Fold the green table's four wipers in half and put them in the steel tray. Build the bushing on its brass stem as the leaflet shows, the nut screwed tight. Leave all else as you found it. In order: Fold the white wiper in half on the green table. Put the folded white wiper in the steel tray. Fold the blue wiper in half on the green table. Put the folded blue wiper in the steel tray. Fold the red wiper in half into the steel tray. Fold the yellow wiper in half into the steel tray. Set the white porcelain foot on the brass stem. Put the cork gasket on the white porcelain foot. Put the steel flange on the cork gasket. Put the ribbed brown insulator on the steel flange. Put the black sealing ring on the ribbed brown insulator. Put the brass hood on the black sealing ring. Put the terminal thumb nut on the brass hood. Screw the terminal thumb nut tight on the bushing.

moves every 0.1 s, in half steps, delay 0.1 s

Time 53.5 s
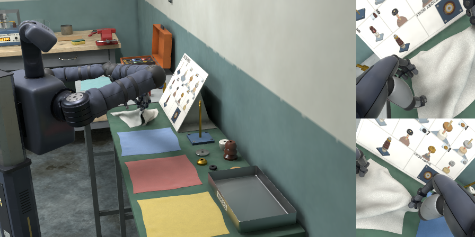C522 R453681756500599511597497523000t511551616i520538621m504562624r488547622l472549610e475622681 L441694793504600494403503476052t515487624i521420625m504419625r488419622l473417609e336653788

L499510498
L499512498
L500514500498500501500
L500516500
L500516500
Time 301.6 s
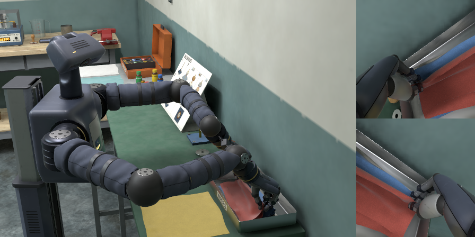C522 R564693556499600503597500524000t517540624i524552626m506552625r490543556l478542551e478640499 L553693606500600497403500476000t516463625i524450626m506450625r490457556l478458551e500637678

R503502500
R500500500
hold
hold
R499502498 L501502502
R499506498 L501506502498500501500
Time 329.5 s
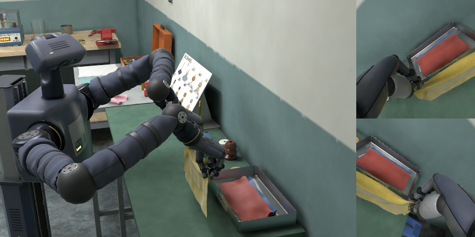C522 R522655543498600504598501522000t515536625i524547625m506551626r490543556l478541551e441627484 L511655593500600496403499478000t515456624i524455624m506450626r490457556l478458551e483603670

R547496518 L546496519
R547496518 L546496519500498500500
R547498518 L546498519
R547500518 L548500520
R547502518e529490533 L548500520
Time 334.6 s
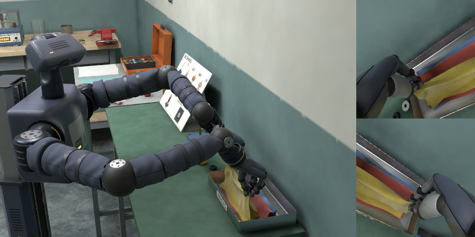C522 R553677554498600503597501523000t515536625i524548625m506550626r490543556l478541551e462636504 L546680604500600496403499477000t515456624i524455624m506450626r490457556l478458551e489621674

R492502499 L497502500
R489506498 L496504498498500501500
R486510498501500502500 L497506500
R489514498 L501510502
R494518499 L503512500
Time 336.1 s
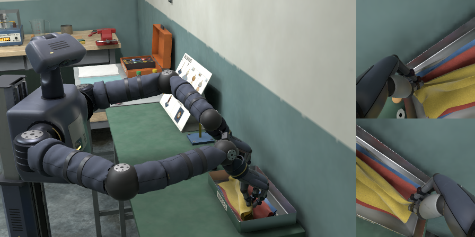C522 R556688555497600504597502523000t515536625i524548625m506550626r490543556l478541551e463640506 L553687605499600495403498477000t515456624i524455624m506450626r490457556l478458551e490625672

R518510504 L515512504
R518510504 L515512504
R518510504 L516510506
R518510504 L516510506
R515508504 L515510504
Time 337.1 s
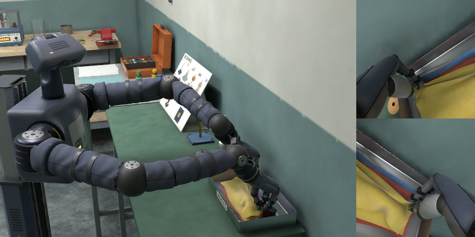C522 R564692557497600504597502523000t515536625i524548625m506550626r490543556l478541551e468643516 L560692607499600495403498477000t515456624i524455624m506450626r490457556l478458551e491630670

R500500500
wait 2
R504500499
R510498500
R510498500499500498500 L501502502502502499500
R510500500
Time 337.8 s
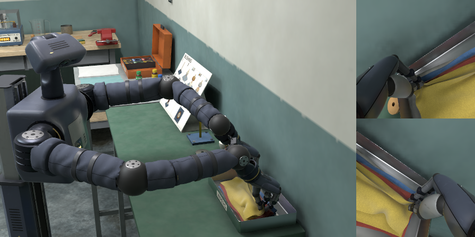C522 R565692557498600504597501523000t515536625i524548625m506550626r490543556l478541551e469643517 L560692607500600496403499477000t515456624i524455624m506450626r490457556l478458551e491630670

R512500499 L501504502
R510500500
R506500498
R502500499
hold
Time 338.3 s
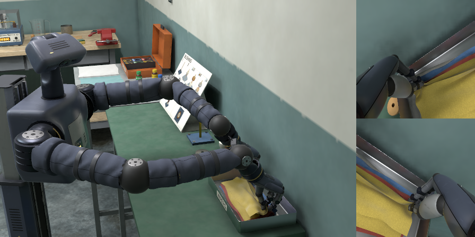C522 R567692557498600503597501523000t515536625i524548625m506550626r490543556l478541551e470643520 L560693607500600496403499477000t515456624i524455624m506450626r490457556l478458551e491630670

hold
R499502498 L500502500
R499504498 L500504500
R498504497 L500504500
R496504498 L498504501
hold
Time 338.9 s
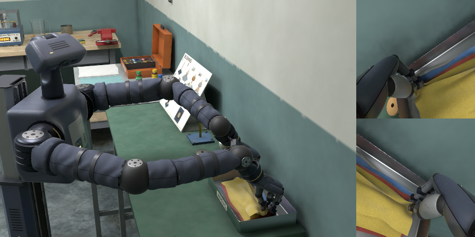C522 R567693557498600503597501523000t515536625i524548625m506550626r490543556l478541551e470643520 L560694607500600496403499477000t515456624i524455624m506450626r490457556l478458551e491631670

hold
L501502502
hold
Rt506544475 Lt506461476
Rt504533484i496488494m499487491r500499502l500499501 Lt504472485i496509495m499513491r500501502l500501501
Rt501510495i499505499m500503497r500499504l501499503 Lt501498497i500493500m500497497r500501503l501501503
Rt500493499i501514500m501515499r501497507l501498507 Lt500516501i501482502m501485499r500502508l501503506
Rt501489500i502517500m501516500r500498508 Lt500520501i499480501m502484500r500501505l501502507
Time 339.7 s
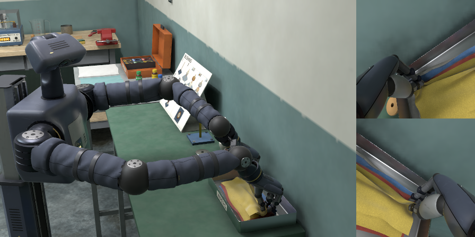C522 R567693557498600503597501523000t514537624i522551626m505552625r490542558l478541552e470644519 L560694607500600496403499477000t515455623i525452625m505448626r490458558l478459552e491631670

Rt500486501i501517500m501514501 Lt499522502i499482500m501485500
R501500502500498500500t500493501i500508500m500506501l500500502 Lt500509501i499492500m500494501r500500502
Ri500502500m500501500l500500502 Lt500501500i500498500m499500500r500501503
Rt500501500i500498500 Li500502500m500502500r500500502l500500501
R498500501m500499500 Lm500502500r500500502
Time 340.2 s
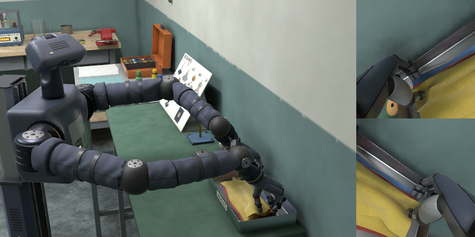C522 R567693556498600503597501523028t515526624i524568625m507568625r490540566l479539559e470644520 L560694607500600496403499477029t515475625i524432625m506431625r490460564l479461559e491631670

Rm500499500 Li500501500
L500498500500498500500
hold
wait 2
R500494500 L498496501
R498490501 L497492500
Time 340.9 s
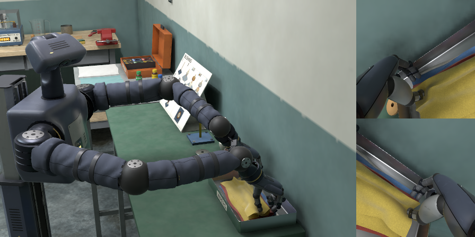C522 R567694556498600503597501524025t515527624i524567625m506567625r490540566l479539560e470644519 L560694607500600496403499477025t515474624i524433625m506433625r490460566l478461560e491631669

R498486501 L499488498
R497484500 L499484498
R499480498 L497480500
R499478498 L498478501
R498478501 L498478501500502500500
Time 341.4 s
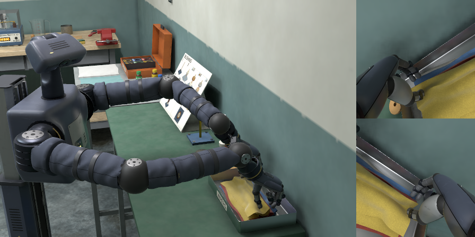C522 R567690556498600503597501524025t515527624i524567625m506567625r490540566l479539560e470642519 L560691607500600496403499476025t515474624i524433625m506433625r490460566l478461560e491629670

R498478501 L497478500
R498478501 L497480500
R497480500500502500500 L499482498e497484500
R497486500 L499486498
R499492498 L499490498
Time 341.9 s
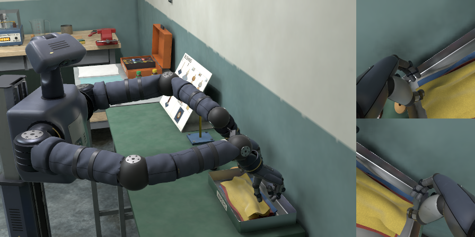C522 R566684557498600503597501523025t515527624i524567625m506567625r490540566l479539560e470639518 L559685607500600496403499477025t515474624i524433625m506433625r490460566l478461560e490626670

R500496500
L500498500
hold
hold
R500502500500500503500 L500502500500500503500
R501504502501500504500 L500506500497500507500
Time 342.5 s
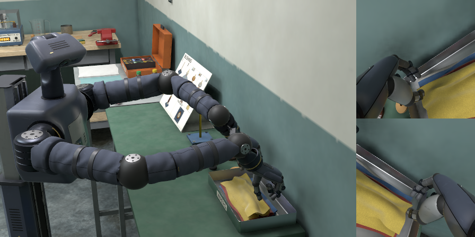C522 R566683557498600503597501523025t515527624i524567625m506567625r490540566l479539560e470639518 L559684607500600496403499477025t515474624i524433625m506433625r490460566l478461560e490625670

R504506502499498506500 L502508499498500511500
R504510502499498508500 L504510499498500514500
R502512503497500510500 L503512498496500515500
R502514503499500508500 L503514500495498513500
R502514503497500507500 L501516502497500512500
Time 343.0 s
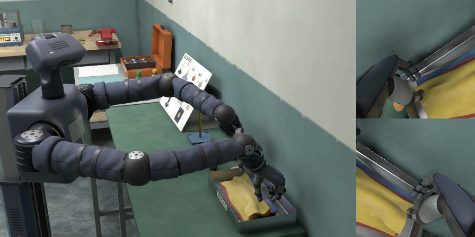C522 R567685557492600502597507523025t515527624i524567625m506567625r490540566l479539560e472639524 L559686606490599494403488477025t515474624i524433625m506433625r490460566l478461560e491628668

R501516502497500507500 L500516500498500511500
R500516500497500507500 L502516499499500508500
R498518501499500506500 L500518500499500508500
R498516501500500503500 L500518500497500507500
R500514500500500503500 L499514498498500504500
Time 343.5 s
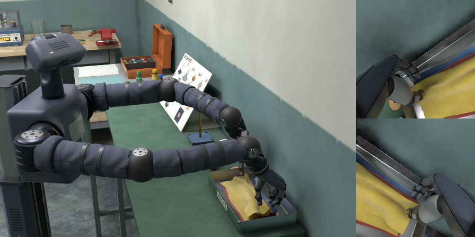C522 R567690557485599501596514523025t515527624i524567625m506567625r490540566l479539560e474640530 L559691606480598492405478477025t515474624i524433625m506433625r490460566l478461560e491631665

R499510498 L497510500500500503500
R497508500 L497508500
R499504498
hold
hold
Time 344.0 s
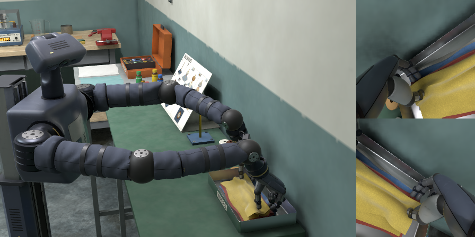C522 R566692557484599501596515523025t515527624i524567625m506567625r490540566l479539560e474641531 L559693606477597491406476478025t515474624i524433625m506433625r490460566l478461560e491633664

hold
R500500500498500501500t500504500i500496500m500495500 Lt500496500i500505500m500505500
hold
Rt500504500i500496500m500495500 Lt500496500i500505500m500505500
R500498503t500504500i500496500m500495500 L501498502t500496500i500505500m500505500
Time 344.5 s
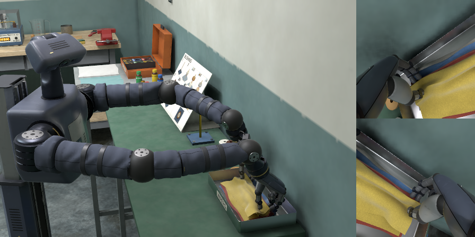C522 R566692557484599500596516523019t515529624i524564625m506564625r490540566l479539560e474641532 L559693606477597491406476478019t515471624i524437625m506437625r490460566l478461560e491633664

Ri500496500m500495500 Lt500496500i500505500m500505500
Rt500504500i500496500m500495500 Lt500496500i500505500m500505500
R500498500t500504500i500496500m500495500 Lt500496500i500505500m500505500
Rt500504500i500496500m500495500 Lt500496500i500505500m500505500
Rt500504500i500496500m500495500 Lt499496500i500506500m500505500
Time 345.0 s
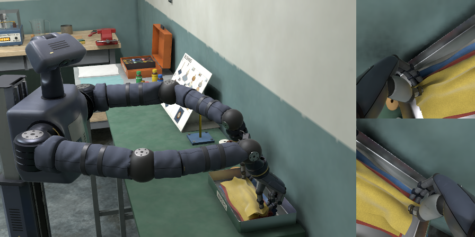C522 R566692557484599500596516523007t515535624i524558625m507556625r490540566l479539560e474641532 L559693606477597491406476478005t516465624i524444626m506445625r490460566l478461560e491633664

Rt500504500i500495500m500495500 L500498500t499496500i500506500m500505500
Rt500504500i500495500m500495500 Lt500496500i500506499m500505500
Rt500505500i500495500m500494500 Lt500495500i499505499m500505500
Rt500506499i500495499 L500500500t500494500
Rt500505500i499494499 Lt500493499
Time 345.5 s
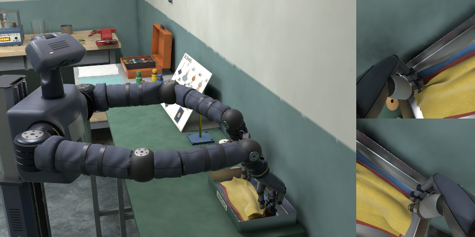C522 R566692557484599500596516523000t515537626i524552626m507551627r490540566l479539560e474641532 L559693606477597491406476478000t515462625i524452625m507450627r490460566l478461560e491633664

Rt501520493i497491497m498489494r500501499l500500499 Lt500494499
Rt504536483i495484493m497481488r500500497l501500497 Lt502479492i497508497m498512494r500500499l501500499
Rt506548471i492478488m496475483 Lt504464482i495515493m497519488r500500497l501500497
Ri495477488r500500497 Lt507455472i493520489m497523484
Rr500500497l501500498 Lt508458473r500500497
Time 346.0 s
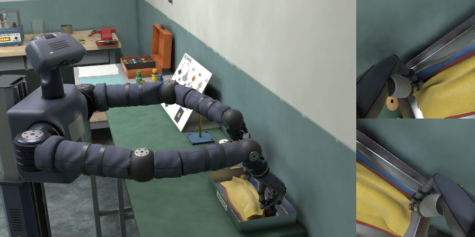C522 R566692557484599500596516523000t515539625i521551626m506549626r490540563l479539557e474641532 L559693606477597491406476478000t514456624i523454624m505454625r490460564l479461558e491633664

Rl501500498 Lt507461474r500500497l501499497
Rm497479485r500500497l500500498
Rr500501497l500500498 Lr500500497
Rl500500498 Lr500499497l500500498
Rr500501497l500501498 Lt506462475l500500498
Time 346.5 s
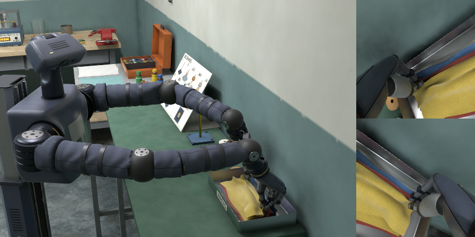C522 R566692557484599500596516523000t517540625i523551626m506547626r490540559l479539554e474641532 L559693606477597491406476478000t515454623i523455624m506455625r490460560l479460554e491633664

Rl500501498 Lr500499497l500500498
Rr500501498 Ll500499498
Rl500501499 Lr500499498
Rr500502499l500501499
Lr500499499l500499499
Rl500501499 Lr499499499
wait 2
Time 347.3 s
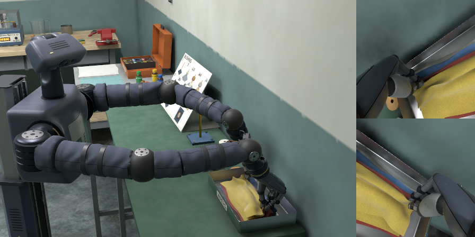C522 R566692557484599500596516523000t517540625i523551626m506547626r490543556l478542551e474641532 L559693606477597491406476478000t515454623i523454624m506455625r490457556l478458551e491633664

Lr500499500
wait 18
R501500502 L500500500
R504500502500500497500 L503500500500500497500
R507500503 L506500501
R508502501501500494500 L507500503501500494500
R511502502501500494500 L508500501503500493500
R512502499501502494500 L508500501501500492500
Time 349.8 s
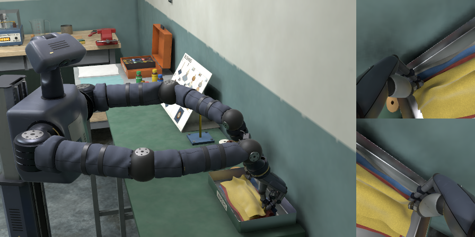C522 R568692558486599500596513523000t517540625i523551626m506547626r490543556l478542551e474641532 L560693606480598491405478477000t515454623i523454624m506455625r490457556l478458551e491633664

R512500503503500493500 L508500501500500493500
R512502503503500493500 L508500504503500493500
R512502503501500494500 L507500503503500493500
R511502502501500494500 L507500500501500494500
R507500503 L506500501501500494500
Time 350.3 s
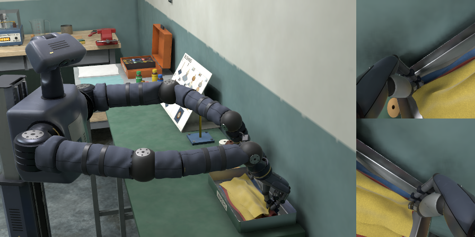C522 R571693558491600502597508523000t517540625i523550626m506547626r490543556l478542551e475642535 L563693607486599493404485477000t515454623i523454624m506455625r490457556l478458551e491633665

R506500501500500497500 L503500500
hold
Lt500504502i500498501m500496501
Lt500504501i500495501m500495500r500502504l501501504
L500500500t500503501m500495501r500502506l501502506
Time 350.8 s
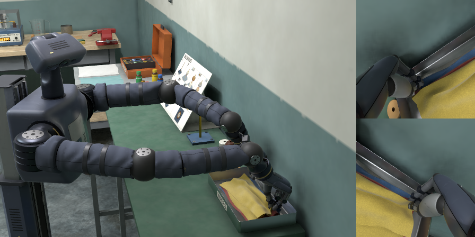C522 R573693559493600502597506523000t517540625i523550626m506547626r490543556l478542551e475643536 L564693607489599493403487477000t515455623i524453625m506455625r490457556l478458551e491633665

Lt501497498i500500499m500499499r500502507l501502506
Lt503481491i498509496m499508495r500499498l500499499
Lt502486493i498508497m499506496r500500497l501499498
Lt501495497i499504499m499502499r500500498l500500498
R500496500 L500498500t501501499i499500500m500498500l501501501
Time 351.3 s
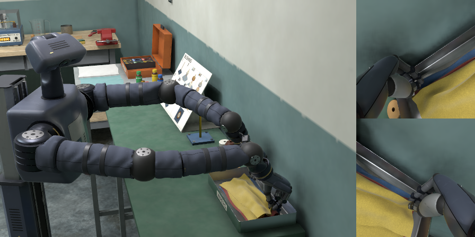C522 R573693559493600502597506523000t517540625i523550626m506547626r490543556l478542551e475643535 L564693607489599493403487477000t515452622i525450625m505452624r490458559l478459554e491633665

R499492498 L500496500t500512501i500489501m500488502r500501504l501501502
R497488500500500497500 L500492500t500522501i501478502m500479502r500501504l500501504
R496484498 L497488500t500524502i502482501m500479502r500500504e498486501
R494480499e494488482 L497488500500500497500i500487500m501486501r500499503l500500504
R493478497e494482482 L497486500t500507500i499496499m500492500r500500502l500500502
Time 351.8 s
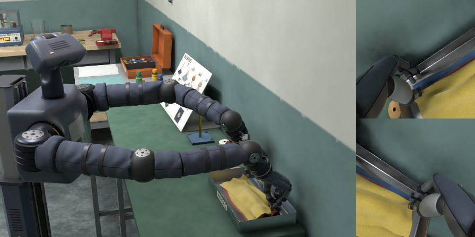C522 R572691559495600502597505523000t517540625i523550626m506547626r490543556l478542551e474642533 L564692607488599493404487477023t515471623i526432627m504435626r490460563l479461557e491632665

R493480500502500499500 L497488500500500500500t500502500i498498499m501495500r500500502
R493480500 L497488500m501499499r500501501
R490478497i493477488 L494486499t500500501m501501500
R490478497502500499500 L490488497t500499501i499501500m501502500
R489478498 L489488495498500501500
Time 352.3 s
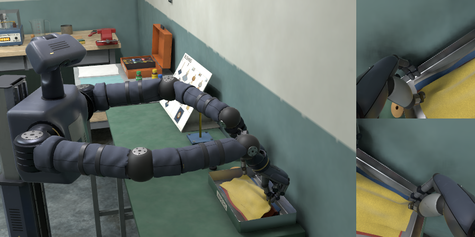C522 R570685558495600503597504523000t517540625i524551626m506547626r490543556l478542551e473638528 L563689607489599493403488477036t515479624i524428626m506428625r490460566l478461559e491629666

R487480499 L489488495
R488482497 L488490497498500501500
R487484499502500499500 L487492495498500501500
R489486498 L488492497
R492490499 L490494497498500501500
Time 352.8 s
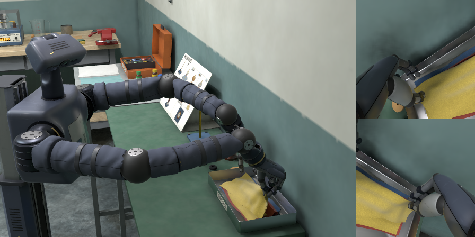C522 R567680558496600504597503523000t517540625i525550626m506546625r490543556l478542551e471636522 L560686606489599492404487477033t515478625i524429626m506429626r490460566l478461559e491628667

R494494499
R498498501 L499500498
hold
hold
hold
hold
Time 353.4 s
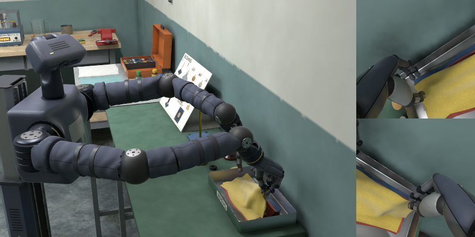C522 R566679558496600504597502523000t517540625i525550626m506546625r490543556l478542551e470636520 L559685605488599491404486477033t515478625i524429626m506429626r490460566l478461559e490627668

hold
R500500500499500498500
hold
hold
hold
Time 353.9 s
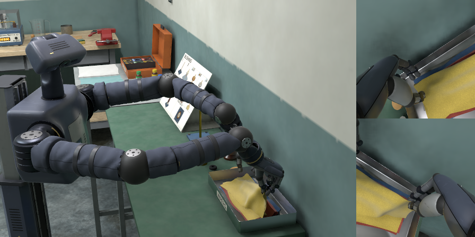C522 R566679558497600504597502523000t517540625i525550626m506546625r490543556l478542551e470636520 L559685605488599491404486477033t515478625i524429626m506429626r490460566l478461559e490627668

hold
hold
hold
hold
hold
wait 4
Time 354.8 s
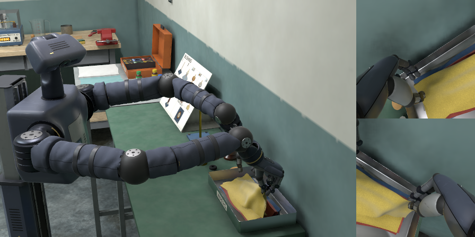C522 R566679558497600504597502523000t517540625i525551626m506546625r490543556l478542551e470636520 L559685605488599491404486477033t515478625i524429626m506429626r490460566l478461559e490627668

hold
hold
hold
hold
hold
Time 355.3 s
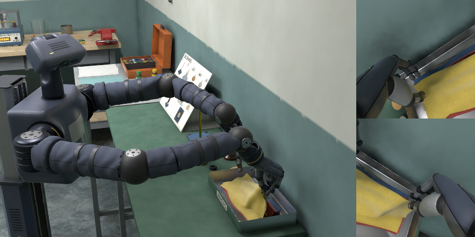C522 R566679558497600504597502523000t517540625i525550626m506546625r490543556l478542551e470636520 L559685605488599491404486477033t515478625i524429626m506429626r490460566l478461559e490627668

hold
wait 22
R497496500
R494492499500500503500
R490488500
R488488501500500503500
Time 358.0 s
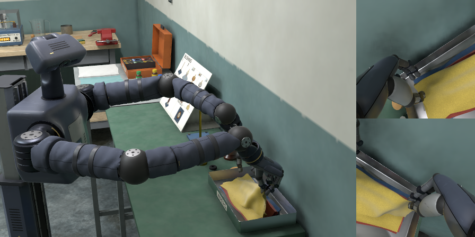C522 R566678557496600503597503523000t517540625i525550626m506546625r490543556l478542551e470635520 L559685605488599491404486477033t515478625i524429626m506429626r490460566l478461559e490627668

R484492499498500504500
R482496498498500504500
R479498498499500506500
R478500496499500506500
R483500497
